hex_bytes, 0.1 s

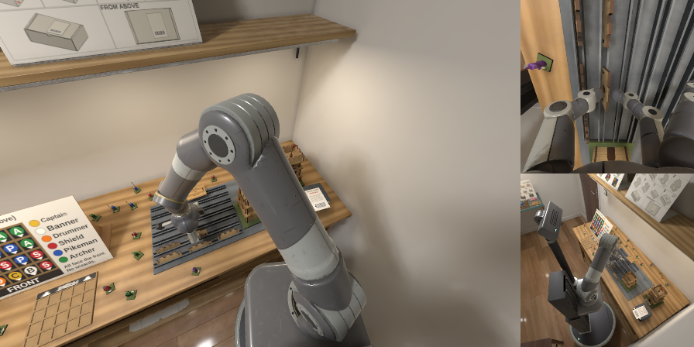R -274 763 316, 0 100 -1, -39 1 92, 15, tips 0 -20 176, 30 124 157, 0 18 178, -30 124 157. Base. Camera 1646, 0 77 64, 100 0 0

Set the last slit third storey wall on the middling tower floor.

7F67F0814800800800E69800800800800800800800800800800800800800800800
